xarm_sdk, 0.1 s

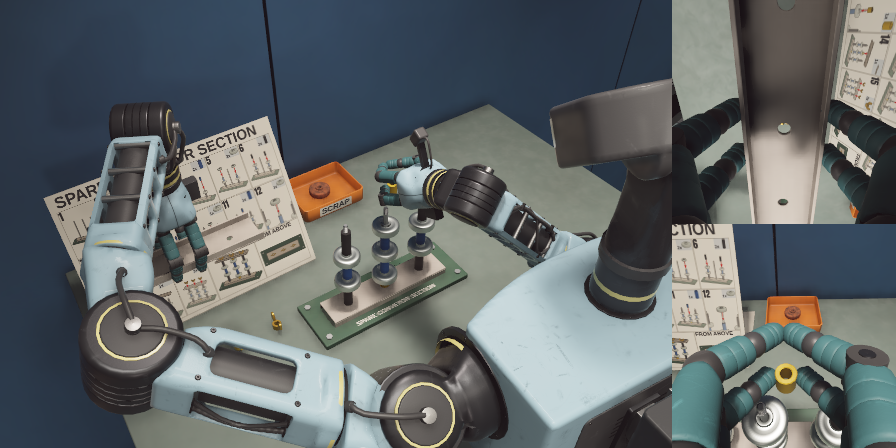R 511 -2 267, 90 7 -43, 7 -100 0, 0, tips 19 -7 130, 19 7 130, -19 16 131, -19 -13 131. L 495 364 276, 0 0 -100, 100 9 0, 50, tips 18 33 131, 19 -33 131, -19 -33 131, -19 33 131. Base. Camera -211 439 941, 67 -31 -68, -45 -89 -4
right.set_servo_cartesian([511.3, -2.1, 266.9, -179.6, -64.3, 3.7])
right.set_gripper_position(0)
right.move_thumb(18.6, -6.8, 130.4)
right.move_index(18.6, 6.7, 129.9)
right.move_middle(-18.6, 15.7, 131.2)
right.move_ring(-18.6, -12.9, 130.9)
left.set_servo_cartesian([494.6, 364.4, 275.9, -179.9, 0.1, 95.2])
left.set_gripper_position(378)
left.move_thumb(18.0, 33.1, 130.8)
left.move_index(18.6, -32.7, 130.7)
left.move_middle(-18.6, -32.9, 130.6)
left.move_ring(-18.6, 33.0, 130.9)
base.move(0.0, 0.0, 0.0)

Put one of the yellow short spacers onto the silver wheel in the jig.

right.set_servo_cartesian([496.5, 17.5, 266.3, -179.3, -64.1, 3.7])
right.move_thumb(18.6, -5.2, 129.0)
right.move_index(18.6, 3.6, 128.8)
right.move_middle(-18.6, 10.0, 129.1)
right.move_ring(-18.6, -8.1, 129.6)
left.set_servo_cartesian([494.5, 364.0, 277.5, -179.9, 0.0, 95.2])
left.set_gripper_position(267)
left.move_thumb(17.9, 14.0, 126.8)
left.move_index(19.6, -1.8, 120.7)
left.move_middle(-17.6, -1.9, 120.6)
left.move_ring(-17.6, 3.1, 121.9)
base.move(0.1, 0.1, 0.0)
